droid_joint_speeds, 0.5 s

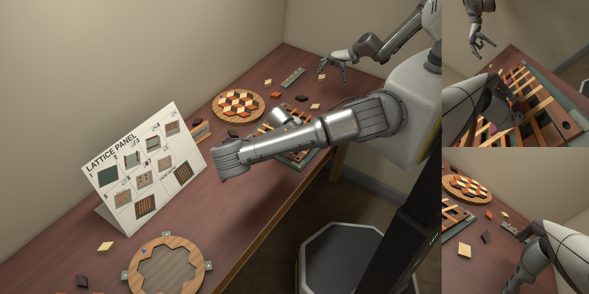R joints 83 76 -124 126 6 -39 107, 566 -269 932, 5 1 -100, 97 23 6, 104, tips 9 -10 133, 25 112 135, 6 111 135, -11 44 72. L joints 43 60 -83 132 34 -36 17, 431 99 846, 6 -5 -100, -25 97 -6, 8, tips 16 -36 133, 17 -71 135, 7 -49 68, -11 -47 60. Torso joints 777. Base. Camera -310 999 1966, 57 -41 -71, -60 -80 -2

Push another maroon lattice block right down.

[0.00, -0.07, 0.02, -0.15, 0.08, 0.08, -0.04, 0.19, 0.004, 0.025, 0.001, 0.000, -0.025, 0.001, 0.000, -0.026, 0.000, 0.000, 0.000, 0.000, 0.00, 0.00, 0.00, 0.00, 0.00, 0.00, 0.00, 0.92, 0.000, 0.080, 0.040, -0.018, -0.096, 0.052, 0.000, 0.000, 0.000, 0.000, 0.000, 0.000, 0.000, 0.000, 0.000, 0.000]
